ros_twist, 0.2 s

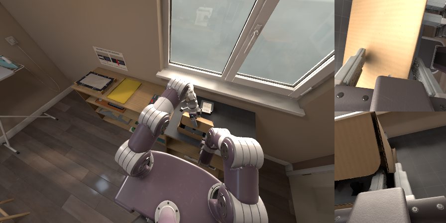R 464 -130 107, 99 -1 -15, -1 -100 -2, 20. L 504 -10 161, -8 -41 -91, -100 0 8, 88. Base. Head 23 54. Camera 10 28 900, 54 23 -81, 39 -92 0

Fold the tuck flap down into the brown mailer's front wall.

right_twist: {linear: {x: -0.166, y: 0.004, z: 0.012}, angular: {x: 0.00, y: 0.00, z: 0.00}}
right_gripper: {position: 0.020}
left_twist: {linear: {x: -0.002, y: 0.003, z: -0.008}, angular: {x: -0.02, y: -0.03, z: 0.00}}
left_gripper: {position: 0.088}
cmd_vel: {linear: {x: 0.000, y: 0.000}, angular: {z: 0.00}}
head: {pan: 0.00, tilt: 0.00}
